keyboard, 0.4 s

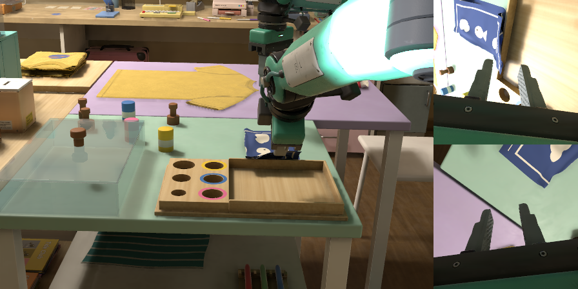R 129 314 1270, 0 100 0, -65 0 -76, 35. L 116 325 902, 1 71 70, -2 70 -71, 34. Base. Camera 424, 1 35 94, 100 -2 0

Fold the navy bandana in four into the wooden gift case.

L> a6 f23 w30
